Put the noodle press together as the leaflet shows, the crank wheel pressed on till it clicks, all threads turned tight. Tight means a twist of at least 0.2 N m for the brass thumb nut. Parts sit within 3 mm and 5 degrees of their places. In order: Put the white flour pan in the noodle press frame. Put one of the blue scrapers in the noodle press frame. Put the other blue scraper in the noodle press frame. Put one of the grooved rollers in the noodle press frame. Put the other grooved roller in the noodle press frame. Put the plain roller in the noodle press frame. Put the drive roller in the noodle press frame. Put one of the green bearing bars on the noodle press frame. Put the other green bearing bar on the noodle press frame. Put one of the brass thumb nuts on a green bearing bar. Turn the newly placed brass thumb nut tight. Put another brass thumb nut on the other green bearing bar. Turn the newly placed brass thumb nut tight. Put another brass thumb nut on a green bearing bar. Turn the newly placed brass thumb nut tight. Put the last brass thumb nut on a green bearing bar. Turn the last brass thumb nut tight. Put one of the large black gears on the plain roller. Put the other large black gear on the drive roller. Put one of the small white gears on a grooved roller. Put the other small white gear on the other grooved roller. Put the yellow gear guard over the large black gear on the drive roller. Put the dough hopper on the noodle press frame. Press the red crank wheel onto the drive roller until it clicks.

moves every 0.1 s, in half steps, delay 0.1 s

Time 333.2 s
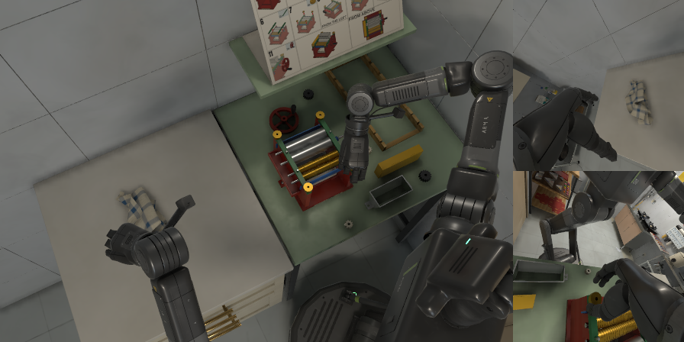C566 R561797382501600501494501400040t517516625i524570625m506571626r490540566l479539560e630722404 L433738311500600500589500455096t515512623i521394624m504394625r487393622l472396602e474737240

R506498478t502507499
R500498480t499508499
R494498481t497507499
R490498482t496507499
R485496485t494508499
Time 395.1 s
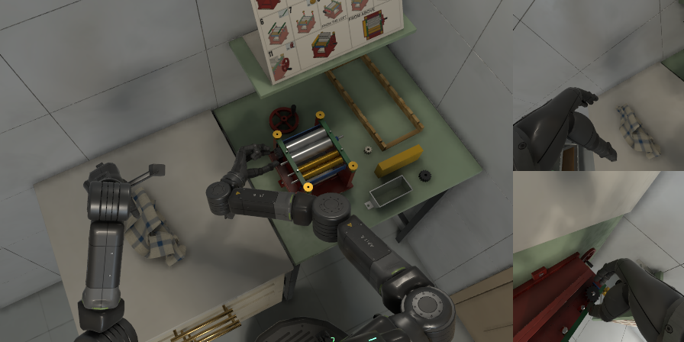C566 R500806398591514538459531586044t514517624i523576626m506576625r490540566l479539560e538772338 L417738343500600500556500417096t515512623i521394624m504394625r487393622l472396602e419737261

hold
Re496492502
R502498499e494478507
Re493468509
Re491462510
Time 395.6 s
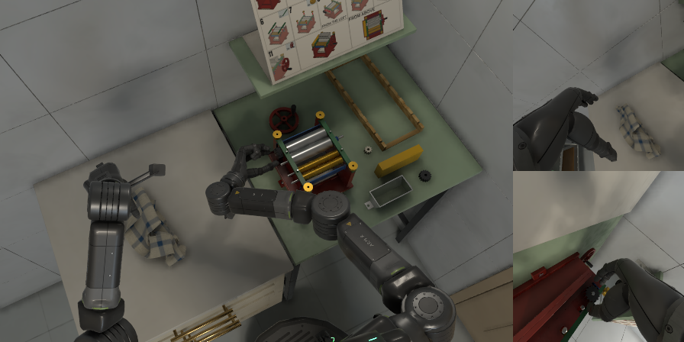C566 R500806398591514538459531586044t514517624i523576626m506576625r490540566l479539560e538771339 L417738343500600500556500417096t515512623i521394624m504394625r487393622l472396602e419737261

Re489460509
Re488458507
Re486460504
R501498497e485460500
Re481460497
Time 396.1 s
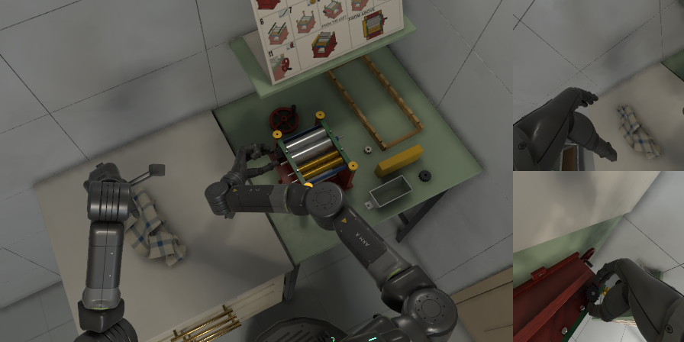C566 R500807398591514538459531586044t514517624i523576626m506576625r490540566l479539560e535761341 L417738343500600500556500417096t515512623i521394624m504394625r487393622l472396602e419737261

Re481462495
Re481462495
Re482472492
hold
hold
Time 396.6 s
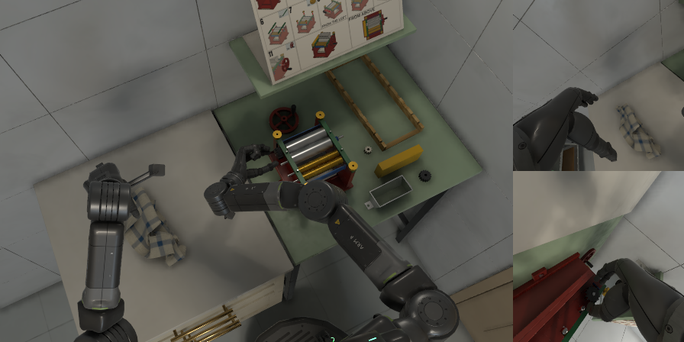C566 R500806398591514538459531586044t514517624i523576626m506576625r490540566l479539560e531751341 L417738343500600500556500417096t515512623i521394624m504394625r487393622l472396602e419737261

hold
R504498498
hold
hold
Rt500497501i499505501m499494498
Rt500487501i497515501m499480487
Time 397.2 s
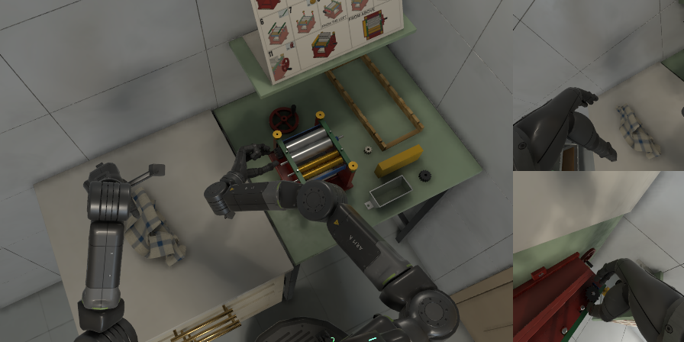C566 R500807398591514538459531586044t514517624i523576626m506576625r490540566l479539560e531751341 L417738343500600500556500417096t515512623i521394624m504394625r487393622l472396602e419737261

Rt501478500i495524499m499469467
Rt501476498i494523497m500476458
Rt501483498i495514497m501489466
Rt500491498m501497486
Rm501500494
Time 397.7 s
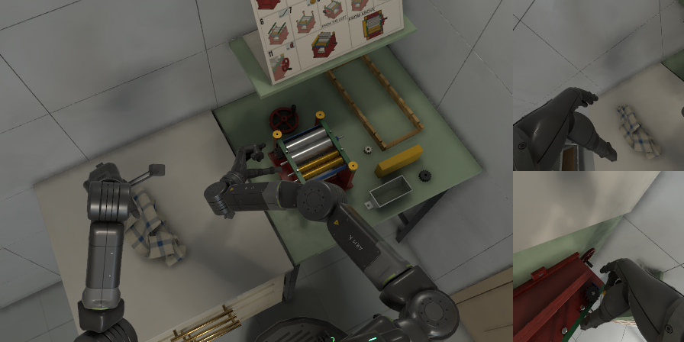C566 R500807398591514538459531586071t515488623i516605624m506543577r490540566l479539560e531751341 L417738343500600500556500417096t515512623i521394624m504394625r487393622l472396602e419737261

hold
hold
hold
Rt500508502i500491502
Rt500514502i500486502
Rt500515501i500484501
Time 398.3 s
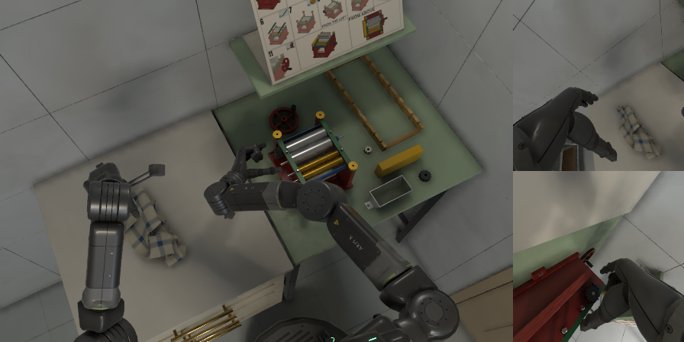C566 R500807398591514538459531586065t515492624i516600625m507544575r490540566l479539560e531751341 L417738343500600500556500417096t515512623i521394624m504394625r487393622l472396602e419737261

Rt500511500i500489500
Rt499509500i499490500
Rt499511500i499490500
Rt500503500i500498500m500500499
Rt501511499i501490499m500500497r500500498l500501498
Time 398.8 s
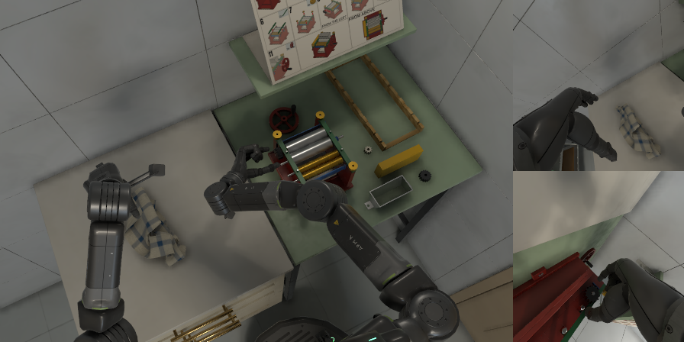C566 R500807398591514538459531586036t514511625i515580626m507544575r490540566l479539560e531751341 L417738343500600500556500417096t515512623i521394624m504394625r487393622l472396602e419737261

Rt500501500i500497500m499500500r499500500l500500499
Rt500503500m500500501
R502496499t500505499i500495499m500500501r500500501
R502488499502500504500t500502500i500501500l500500501
R502482499500500506500
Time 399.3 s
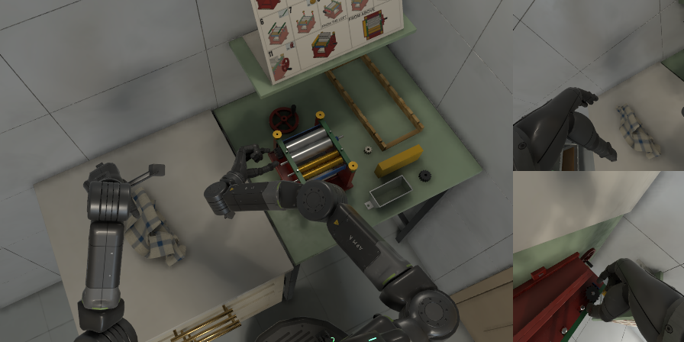C566 R500806398591514538459531586026t515518624i515574625m506544574r490540566l479539559e531751341 L417738343500600500556500417096t515512623i521394624m504394625r487393622l472396602e419737261

R504478500500502506500
R504478500500502506500t500499500
R504478500500502506500
R502478499500502506500
R503476501500502506500
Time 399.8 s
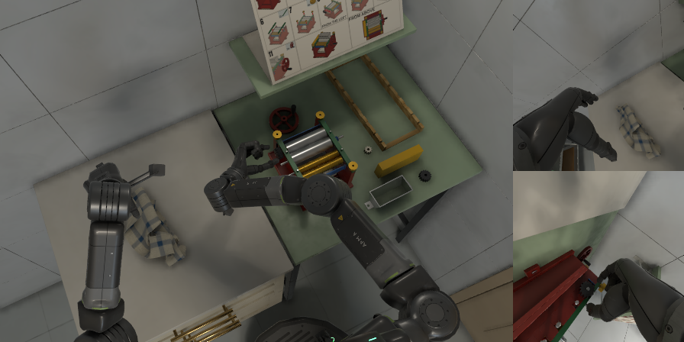C566 R500802398591519537459528587029t515516624i515577626m506544574r490540566l478539560e533748343 L417738343500600500556500417096t515512623i521394624m504394625r487393622l472396602e419737261

R507474501499502507500
R522462502500506515500e530462520
R537452500499508524500
R546456500500510526500
R549468499499508524500
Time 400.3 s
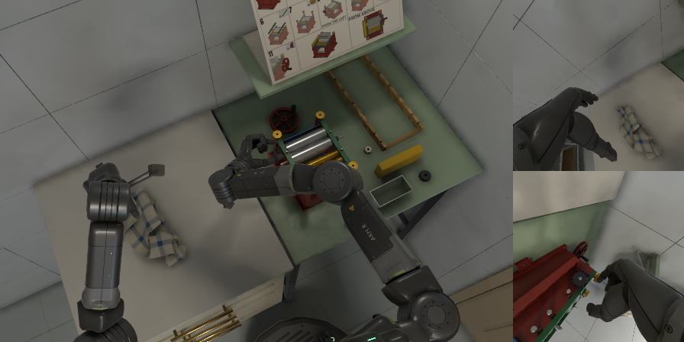C566 R504794398589531534459523588029t515516624i515577626m506544574r490540566l478539560e539740347 L417738343500600500556500417096t515512623i521394624m504394625r487393622l472396602e419737261

R558476499499510524500
R575476499497512529500
R605480497497514538500
R631484497497516545500e665472522
R646490495497518549500
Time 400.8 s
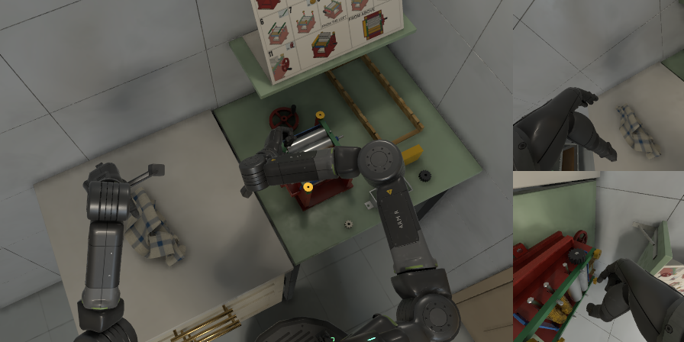C566 R522790398580554525462514591029t515516624i515577626m506544574r490540566l478539560e563732355 L417738343500600500556500417096t515512623i521394624m504394625r487393622l472396602e419737261

R649496494495516550500
R649504494493514551500
R649510494492514549500
R645518494493514546500
R644524492493514546500
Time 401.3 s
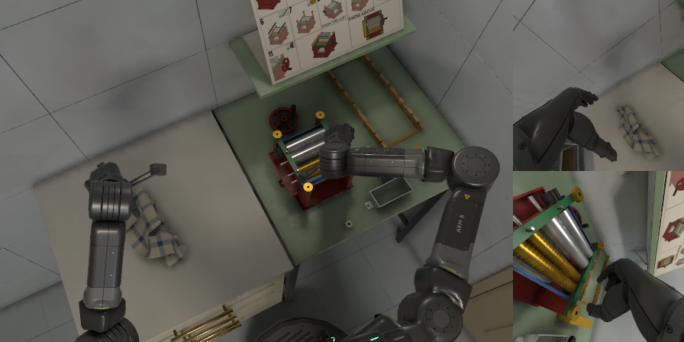C566 R558792397553584513470504595029t515516624i515577626m506544574r490540566l478539560e610733349 L418738343500600500556500417096t515512623i521394624m504394625r487393622l472396602e419737261

R644530492493512546500
R644536492493512546500
R645544494493510544500
R640548493493510544500e578526376
R636556493493510544500e558526391
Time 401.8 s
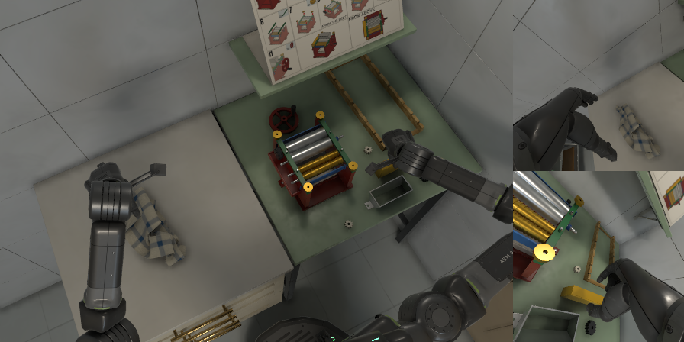C566 R592802395518598504479500598029t515516624i515577626m506544574r490540566l478539560e645740321 L418738343500600500556500417096t515512623i521394624m504394625r487393622l472396602e419737261

R629562492493510544500
R616570493492508542500
R600572495495508539500
R575570497497508534500e504516483
R545558499499506524500
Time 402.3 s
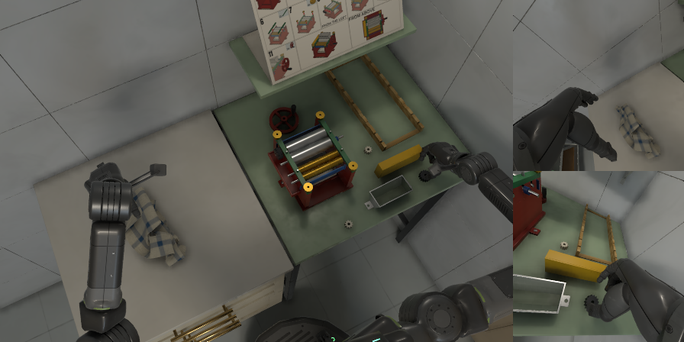C566 R619819393482598497486501599029t515516624i515577626m506544574r490540566l478539560e655744301 L418738343500600500556500417096t515512623i521394624m504394625r487393622l472396602e419737261

R519534499499504513500
hold
hold
hold
hold
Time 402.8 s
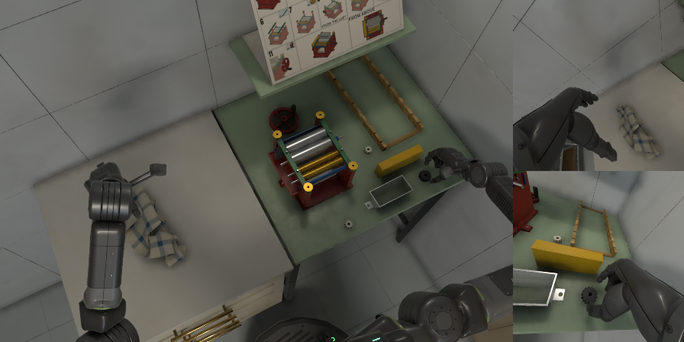C566 R623825393474596497489500599029t515516624i515577626m506544574r490540566l478539560e655747301 L417738343500600500556500417096t515512623i521394624m504394625r487393622l472396602e419737261

hold
hold
hold
R497498497
R495496498
R495496498
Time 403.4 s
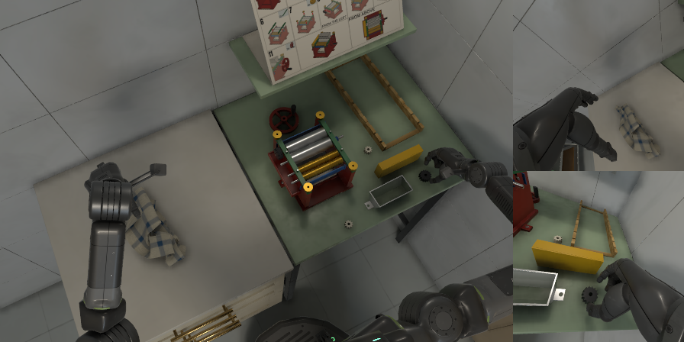C566 R623825393474596497489500599029t515516624i515577626m506544574r490540566l478539560e654747301 L418738343500600500556500417096t515512623i521394624m504394625r487393622l472396602e419737261

hold
hold
R496506495
R492516492
R490524491
R494524496
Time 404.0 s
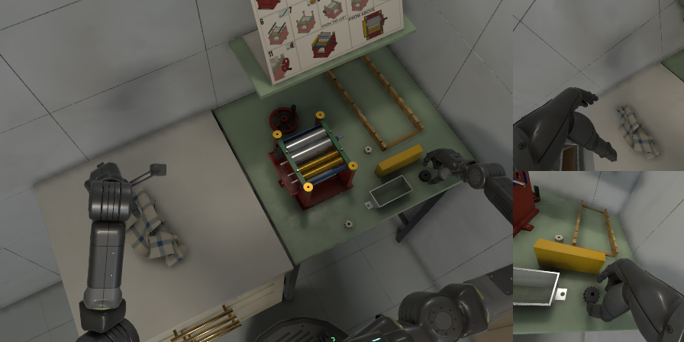C566 R622827393474596497489500599029t515516624i515577626m506544574r490540566l478539560e654747302 L418738343500600500556500417096t515512623i521394624m504394625r487393622l472396602e419737261

R497516497
R497504499502502499500
hold
hold
hold
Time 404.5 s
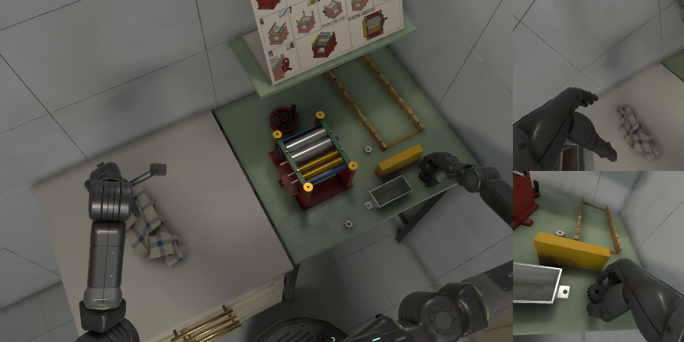C566 R621831392474597497489500599029t515516624i515577626m506544574r490540566l478539560e654746304 L418738343500600500556500417096t515512623i521394624m504394625r487393622l472396602e419737261

R499496498t500503500i500497500
Rt500505500i500495500
Rt500505500i500495500
Rt500505500i500494500
Rt500504500i500494500
Rt500504500i500494500
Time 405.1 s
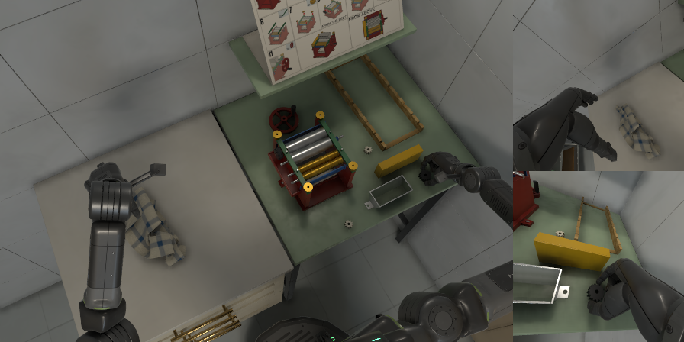C566 R621830393474597497489500599021t515521625i515572626m506544574r490540566l478539560e654746303 L418738343500600500556500417096t515512623i521394624m504394625r487393622l472396602e419737261

Rt500504499i500495499
Rt501512497i501488497m500500498r500500498l500500498
Rt502521494i503480493m500500497r500500497l501500497
Rt502524493i503478492m500500497r500500497
Rt502525493i503476492m500500497r500500497l501501497
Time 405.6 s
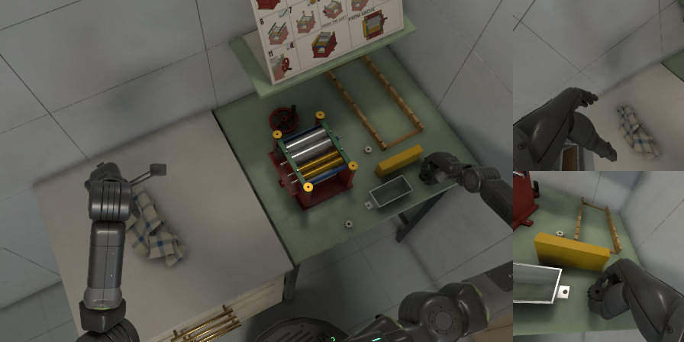C566 R621830393474597497489500599017t515524624i515568625m506544572r490540564l479539558e654746303 L418738343500600500556500417096t515512623i521394624m504394625r487393622l472396602e419737261

R499488498m500500497r500500497
R499480498i504476492m500500497r500500497l500500498
R498480496t502526492m500500497r500500497l500500498
Rm500500497l500500498
Rm500500497r500501497l500501498
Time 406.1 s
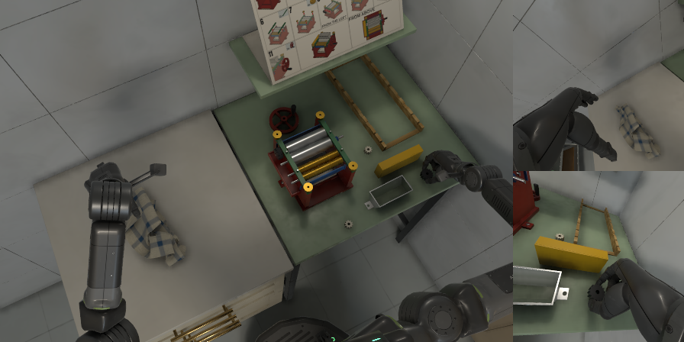C566 R621828392474597498489500599017t515524624i515568625m507544567r490540559l479540554e654746302 L418738343500600500556500417096t515512623i521394624m504394625r487393622l472396602e419737261

Rm500500497l500501498
hold
Ri504475492m500501498r499501499l500501499
hold
hold
R492468497498498494500r500502499
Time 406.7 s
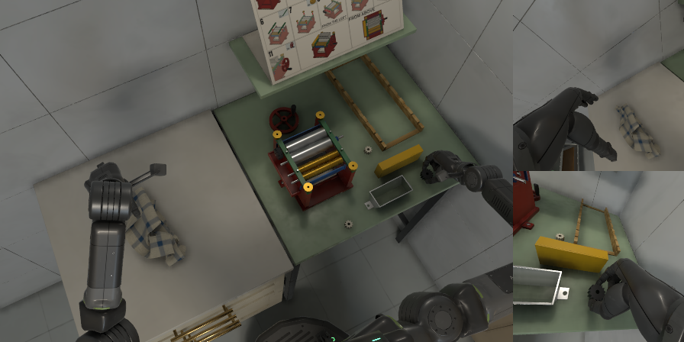C566 R621828392474597498489500599017t515524624i515568625m507545563r490541557l478541551e654746302 L418738343500600500556500417096t515512623i521394624m504394625r487393622l472396602e419737261

R483436496495496487500
R460400497493494477500e503484497
R438386496489492470500e496490512
R412384498489490463500
R395394498488488462500
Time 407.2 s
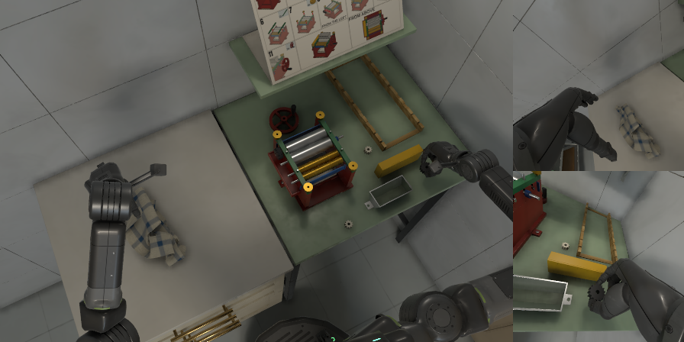C566 R615812392487599492486506599017t515524624i515568625m507545563r490543556l478542551e655743302 L418738343500600500556500417096t515512623i521394624m504394625r487393622l472396602e419737261

R378406499487486458500
R371418498486484456500
R364428496486482456500
R360436496487478453500
R359448494487476449500
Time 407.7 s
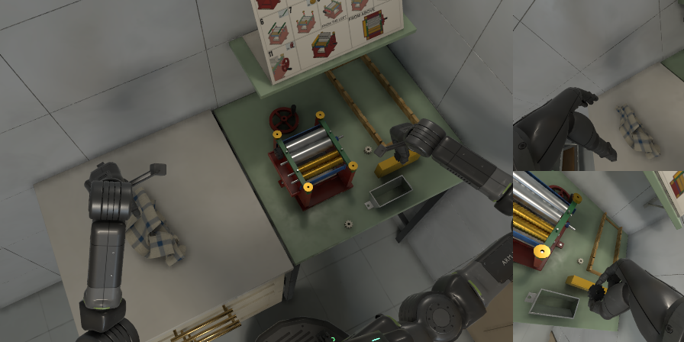C566 R588790391524596483479522595017t515524624i515568625m507545563r490543556l478542551e642738325 L418738343500600500556500417096t515512623i521394624m504394625r487393622l472396602e419737261

R354458492487474447500e343464618
R352472488488470446500e327462599
R350484489489468448500e317468576
R353504486490468450500e314484554
R350516485491466452500e303482532
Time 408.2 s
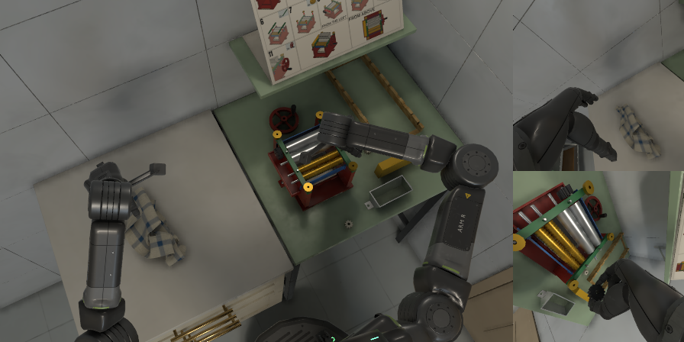C566 R554781391566574485472543586017t515524624i515568625m507545563r490543556l478542551e604730352 L417738343500600499556500417096t515512623i521394624m504394625r487393622l472396602e419737261

R354536483492466456500e303494511
R359548483494466459500e310512491
R367556482496468465500e329534474
R376564483497468467500e338550459
R394572486496468469500t501525492e357562449
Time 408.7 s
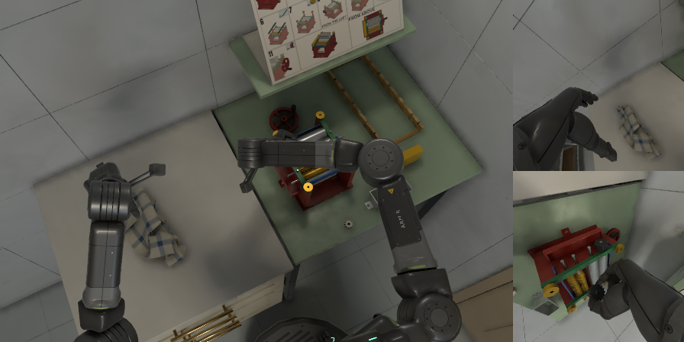C566 R517790388591541504469560574017t515524624i515568625m507545563r490543556l478542551e550734351 L417738343500600500556500417096t515512623i521394624m504394625r487393622l472396602e419737261

R416576490496468469500
R452572500495470474500
R483564505497474477500
R503540507499484487500
hold
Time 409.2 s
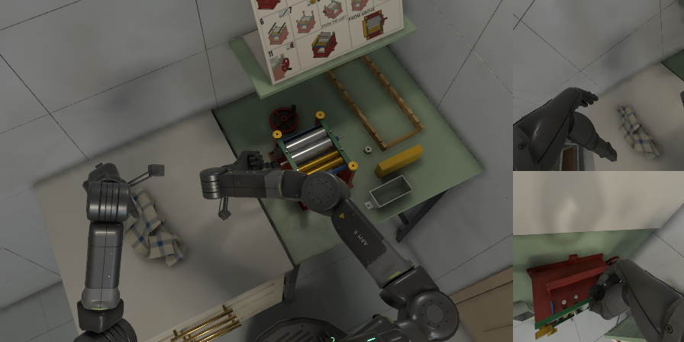C566 R502805388595520524469570565017t514524624i515568625m507545563r490543556l478542551e532746343 L417738342500600500556500417096t515512623i521394624m504394625r487393622l472396602e419737261

hold
hold
R502498499
hold
R502498499
hold
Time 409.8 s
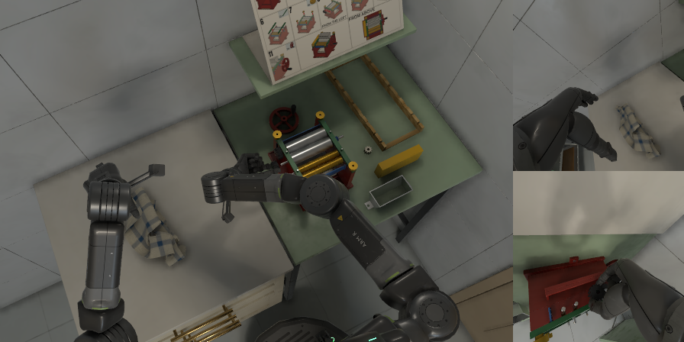C566 R502807389595518527468570564017t514524624i515568625m507545563r490543556l478542551e532747342 L417738343500600500556500417096t515512623i521394624m504394625r487393622l472396602e419737261

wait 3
R506498498
R506498500
R506498500
hold
hold
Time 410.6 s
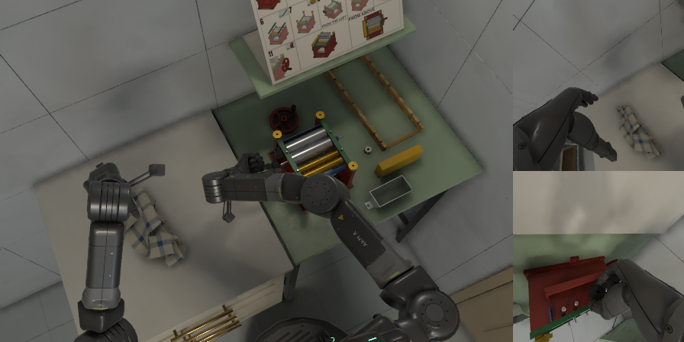C566 R503807389595519527468570564017t514524624i515568625m507545563r490543556l478542551e532747343 L417738343500600500556500417096t515512623i521394624m504394625r487393622l472396602e419737261

hold
R504496498
R506496500498500501500
R510496502
R512498504
R512498504
R512498502
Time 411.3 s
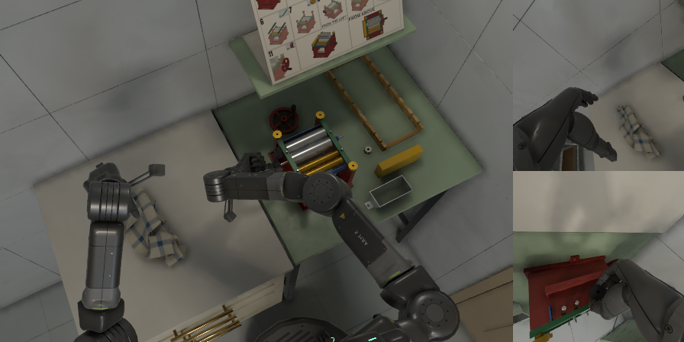C566 R504807389595519526468571563017t514524624i515568625m507545563r490543556l478542551e534747343 L417738343500600500556500417096t515512623i521394624m504394625r487393622l472396602e419737261

R510498502
R507498501
hold
R504498498
hold
hold
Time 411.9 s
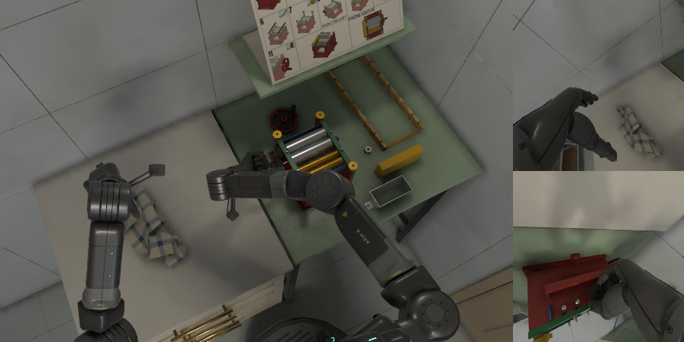C566 R505807390595519526468571563017t514525624i515568625m507545563r490543556l478542551e535747344 L417738343500600500556500417096t515512623i521394624m504394625r487393622l472396602e419737261

R509498501
R515498505
R518498508
R518498506
R512498504
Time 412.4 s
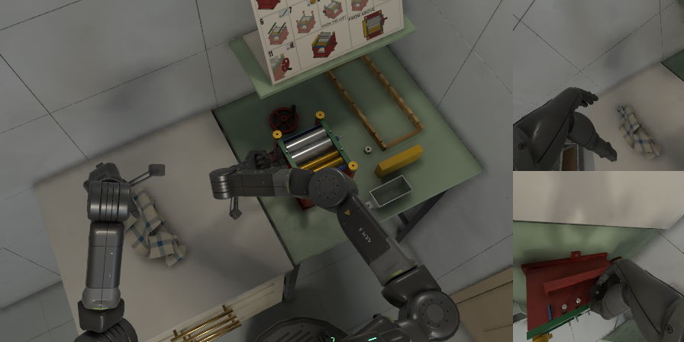C566 R508807391595519526468571563017t514525624i515568625m507545563r490543556l478542551e537746345 L417738343500600500556500417096t515512623i521394624m504394625r487393622l472396602e419737261

hold
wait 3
Rt501513497i502487497
Rt499500500i500499500
Rt500499500i500501500
Rt500499500i500501500
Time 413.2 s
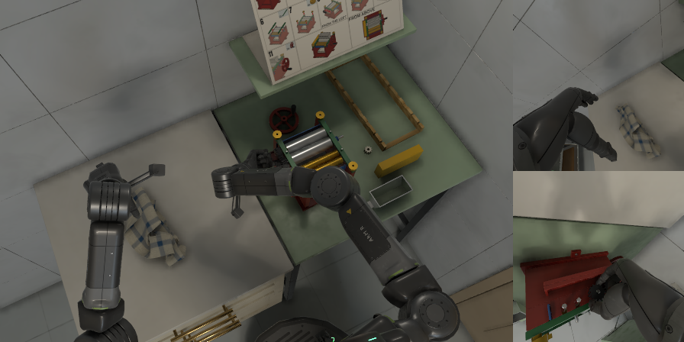C566 R509807392595519526468571563019t514523624i514569626m507545563r490543556l478542551e538746346 L417738343500600500556500417096t515512623i521394624m504394625r487393622l472396602e419737261

Rt500499500i500502500
Rt500498500i500502500
Rt501494500i501506500m500499504r500498504l500499501
Rt501496500i501506499m500499506r500499503l501497503
Ri501506499m500500506r500498507l501498505
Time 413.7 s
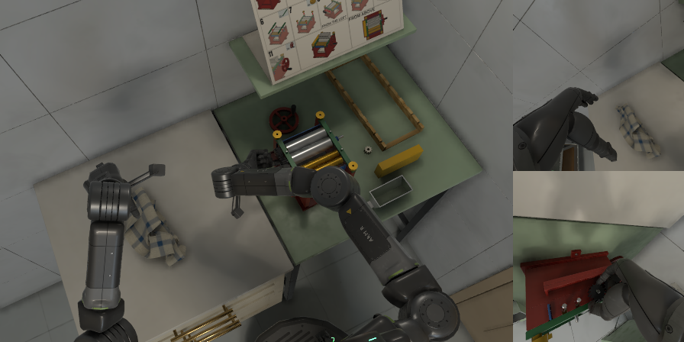C566 R509807392595519526468571563023t514520624i514572626m507544563r490542557l478541552e538746346 L417738343500600500556500417096t515512623i521394624m504394625r487393622l472396602e419737261

Rt501500500i501506500m500500506
R498500496m500500506r500500504l500500502
R491502495i500507500r500500502l500500502
R488502492i500506500r500500502
Ri500506500l500500502
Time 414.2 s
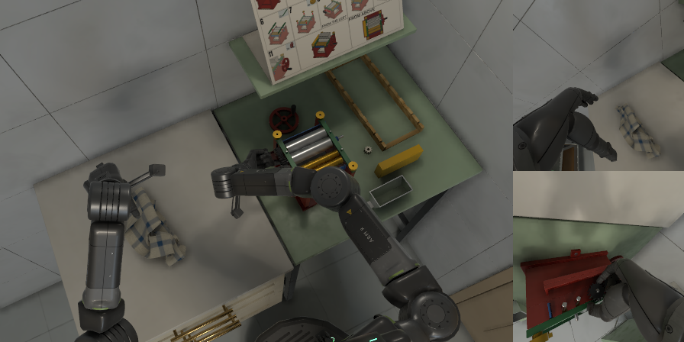C566 R508807391595519526468570563026t515518624i515575625m507544573r490541564l478539557e538746346 L417738343500600500556500417096t515512623i521394624m504394625r487393622l472396602e419737261

Ri500506501r500500502
Rl501500502
hold
hold
R492494492500500500500i501503500
R482484488502500504500t500503500i501499500
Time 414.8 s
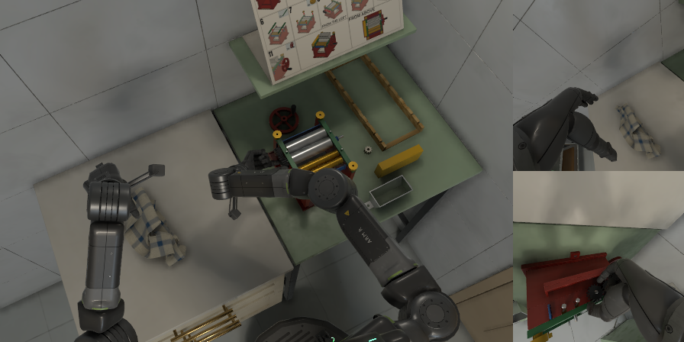C566 R507807391595519527468570563028t515518624i515577625m507544574r490541566l479539560e537746345 L417738342500600500556500417096t515512623i521394624m504394625r487393622l472396602e419737261

R485462489504504509500t500504500i500495500
R498438496506508515500t500504500i500495500
R519420503510512524500i500495500
R537416511511516537500t500503500i500496500r500500499l500500499
R565426521513522547500t501511498i501488498m500500498r500500497l500500498
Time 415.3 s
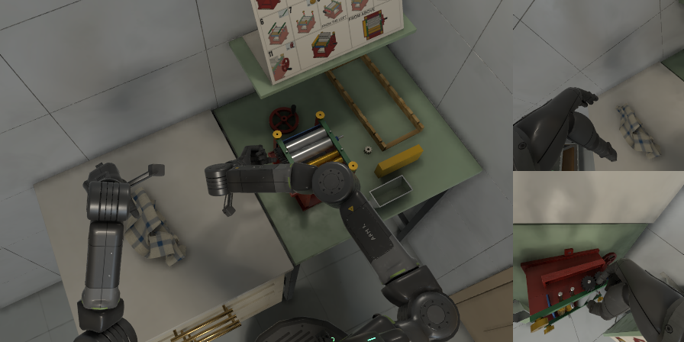C566 R505797389593527524464564568022t515522624i515574625m507544574r490541567l479539560e540739347 L417738343500600500556500417096t515512623i521394624m504394625r487393622l472396602e419737261

R588442528512524554500t500502499i500496499m499500500r500500499l500500499
R605462534509524557500t500497500i500502500m500500501r500500501l500500501e658470531
R613478537505522559500t499494501e669482516
R616494538501520560500
R618506539499516561500
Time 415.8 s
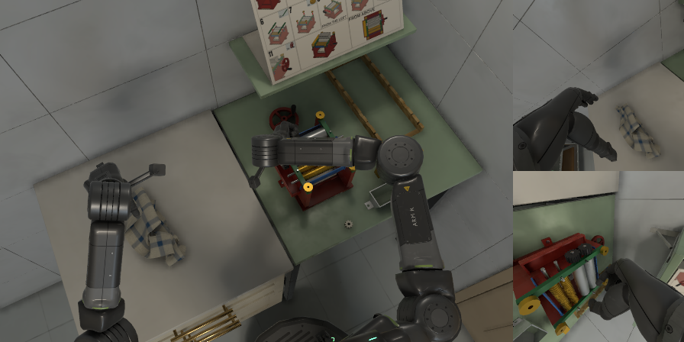C566 R525786396575565511454539580018t515524624i516570625m506544574r490541566l479539559e576729356 L417738343500600500556500417096t515512623i521394624m504394625r487393622l472396602e419737261

R621522540498514562500
R626534543495512561500
R624548543491508560500
R622558542488506559500
R617572540486504556500e593522437
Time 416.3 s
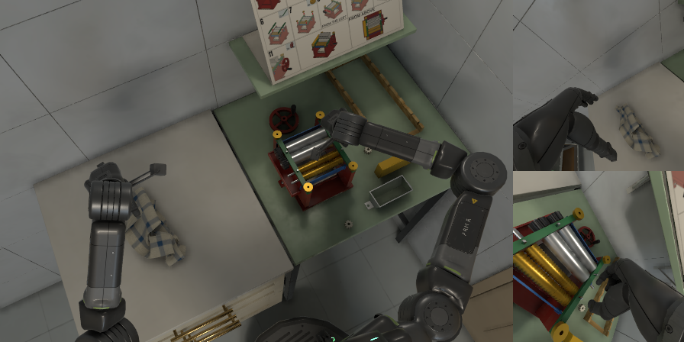C566 R553794406533594502449517584020t515522624i516571625m507544574r490541566l479539560e618737346 L418738343500600500556500417096t515512623i521394624m504394625r487393622l472396602e419737261

R609580539486502554500
R590588534488500548500
R574592527488500544500
R553584519491500534500e493542503
R532568510493500525500e487544505
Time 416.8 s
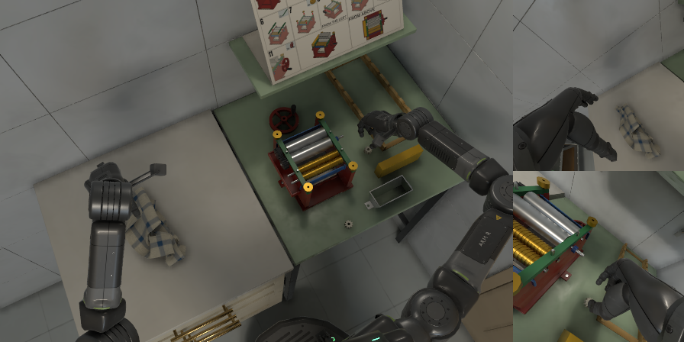C566 R576814415490599489446504584020t515522624i516571625m507544574r490541566l479539560e632743336 L417738343500600500556500417096t515512623i521394624m504394625r487393622l472396602e419737261

R513544501495500515500
R503520497
hold
hold
hold
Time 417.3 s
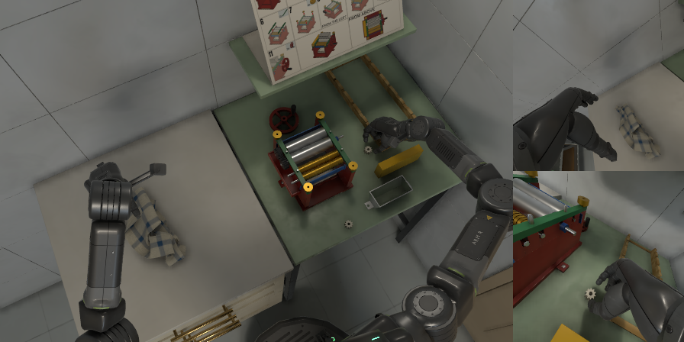C566 R580825417478596485446501584020t515522624i516571625m507544574r490541566l479539560e630749337 L417738343500600500556500417096t515512623i521394624m504394625r487393622l472396602e419737261

R499496498
hold
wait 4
R497496497
R496496495
hold
